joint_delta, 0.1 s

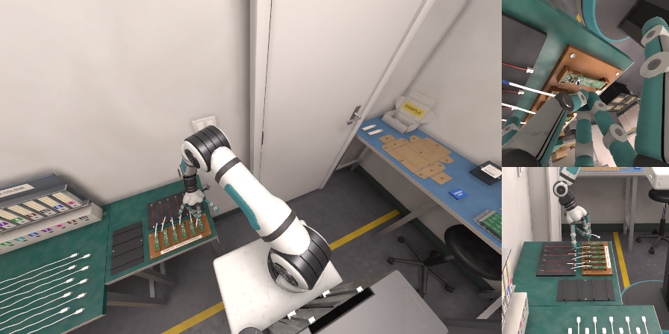R joints -23 60 87 21 59 -151, 471 256 865, -49 12 -86, -80 32 50, 0, tips 0 -6 148, 97 -32 141, 7 3 150, -5 3 150, -101 -32 139. Torso joints 790. Base. Camera 13 158 1731, 58 -26 -77, -40 -92 0

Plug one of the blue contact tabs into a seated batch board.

R500499502500498499500t500508495i500500499m492494496r507495496l500500500 B500500500
